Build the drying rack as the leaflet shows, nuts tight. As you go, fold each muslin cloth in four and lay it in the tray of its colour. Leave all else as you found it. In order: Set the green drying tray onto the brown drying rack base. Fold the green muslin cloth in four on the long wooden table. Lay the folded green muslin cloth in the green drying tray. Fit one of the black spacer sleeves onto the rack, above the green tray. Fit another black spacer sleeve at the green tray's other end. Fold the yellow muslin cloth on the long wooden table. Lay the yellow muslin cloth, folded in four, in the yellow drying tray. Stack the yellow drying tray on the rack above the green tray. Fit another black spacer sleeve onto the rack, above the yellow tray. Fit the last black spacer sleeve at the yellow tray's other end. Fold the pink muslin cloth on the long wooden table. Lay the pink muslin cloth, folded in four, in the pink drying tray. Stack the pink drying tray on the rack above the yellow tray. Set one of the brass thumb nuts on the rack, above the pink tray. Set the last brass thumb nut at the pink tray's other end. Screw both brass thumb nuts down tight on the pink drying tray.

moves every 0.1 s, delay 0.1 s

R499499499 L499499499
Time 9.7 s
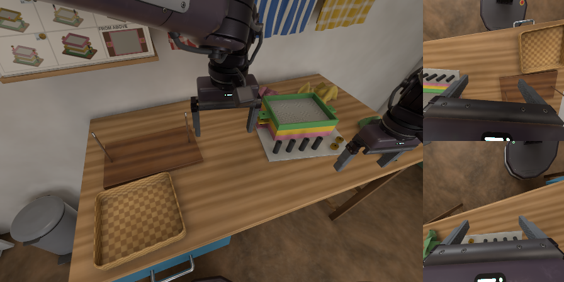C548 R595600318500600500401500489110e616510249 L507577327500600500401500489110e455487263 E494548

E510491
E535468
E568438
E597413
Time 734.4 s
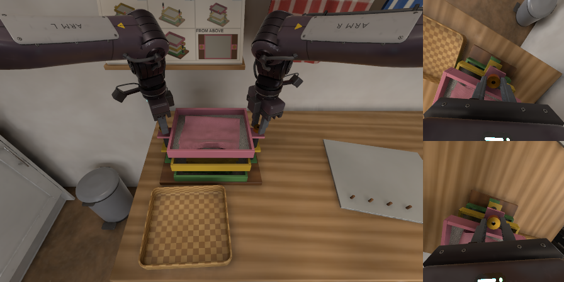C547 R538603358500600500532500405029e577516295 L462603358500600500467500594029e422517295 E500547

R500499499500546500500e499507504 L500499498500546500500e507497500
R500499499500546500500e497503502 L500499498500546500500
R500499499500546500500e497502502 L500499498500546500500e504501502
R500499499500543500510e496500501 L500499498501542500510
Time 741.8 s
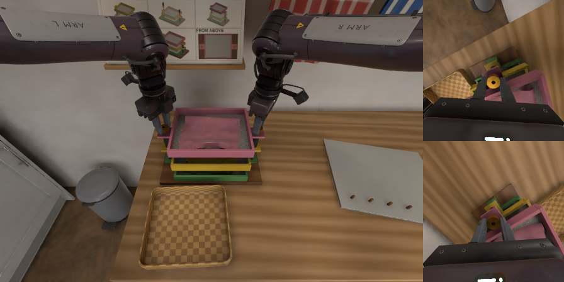C547 R538604358500600500443500418029e578518296 L462603358500600500557500582027e425513294 E500547

L500499499500501500500
L500499499
hold
R500500498500496500500 L500500499500497500500
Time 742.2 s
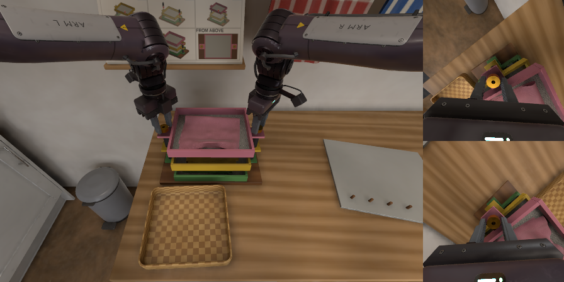C547 R538603359500600501436501423034e579518296 L462603358500600500564500577033e425513294 E500547

R500500498500480500500 L500499499500481500500
R500499499500464500500 L500499498500463500500
R500499499500456500500e490491499 L499500498500455500500
R500499498500454500500 L499500499500454500500
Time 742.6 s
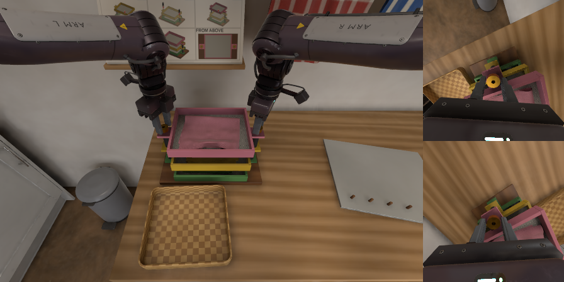C547 R538603359500600501461501408034e578517296 L462603358500600500539500592033e423515295 E500547

R500499498500454500500e493496500 L500499499500454500500
R500500498500454499500 L500499498500454500500e501505503
R501500499500454499500e496501502 L500499499500454500500
R500499499500458500500 L500499499500458500500e504500501
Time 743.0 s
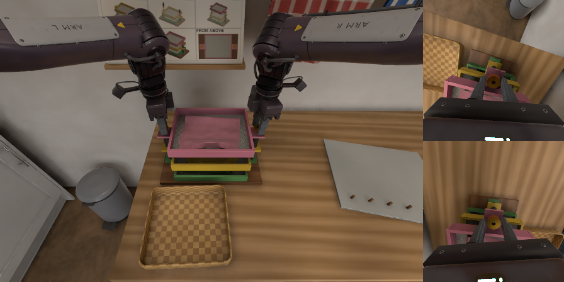C547 R538604359500600500521500402034e576514295 L462603358500600500479500598033e422519296 E500547

R500500499500474500500 L500500498500474500500
L500499498500491500500
hold
R500499498500500500484 L500499499500500500484
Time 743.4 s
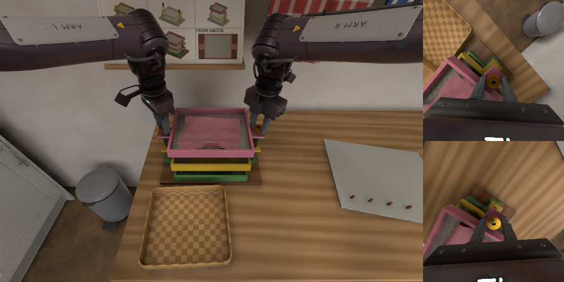C547 R538604359500600500565500424034e575513294 L462603358500600500435500576033e421518296 E500547

hold
hold
hold
hold
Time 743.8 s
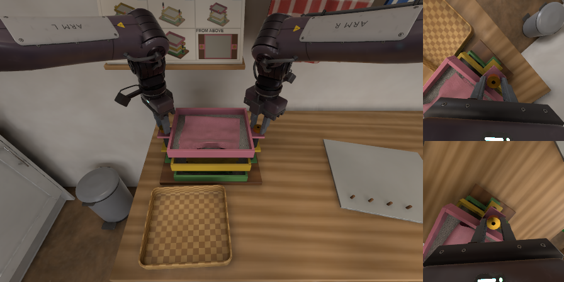C547 R538604358500600500565500424029e575513294 L462603358500600500435500576029e422518296 E500547

hold
R500499499501503500500 L500500498500503500500
R500499499501519501500 L500500498500520500500
R500499499500537501500 L500500498501537500500e508491498
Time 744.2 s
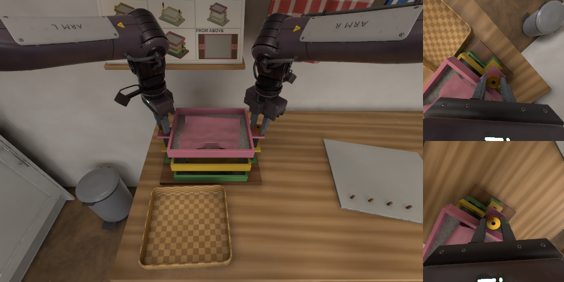C547 R538604358500600501561500420029e575513294 L462603358500600500439500580028e422518296 E500547

R500499499500545501500 L500500498501544500500
R500499499500546500500 L500500498500546500500
R500499499500546500500 L500500498500546500500e506499502
R500499499500546500500e499504502 L500500498500546500500
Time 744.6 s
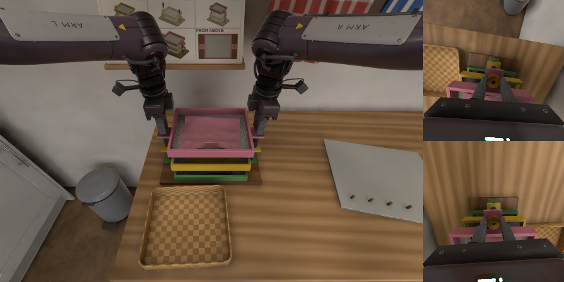C547 R537604358500600500507500400029e578518296 L462603358501600500493500600028e424514294 E500547

R500499499500546500500 L500500498500546500500e504502503
R500499499500542500510e496500501 L500500498501543500510e502505503
R500499499500526500504 L500500498500526500504
R500499499500509500500 L500500499500509500500
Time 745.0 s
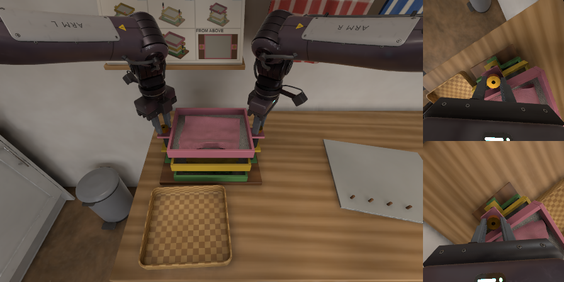C547 R537604359500600500443500418029e578519296 L462603358501600500557500582028e424514294 E500547

hold
hold
hold
hold
